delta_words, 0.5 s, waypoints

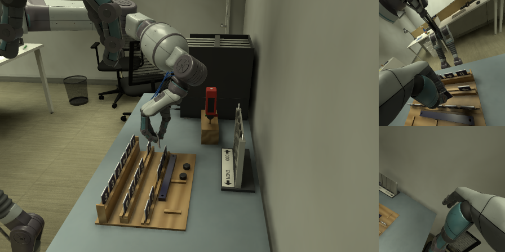R -170 94 398, 0 100 0, 100 0 -8, 119, tips 21 -14 152, 30 130 154, 6 130 155. L -112 514 896, 1 100 -1, 94 0 34, 0, tips 21 -46 153, 30 -66 155, 6 -68 154. Base. Camera 1433, 0 47 88, 100 0 0

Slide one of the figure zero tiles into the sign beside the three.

R up 1t500500500 L right 63 up 43 away 3 tipnear 1 ccw 34 close 1t502485495i499510496m500504498 B500500500
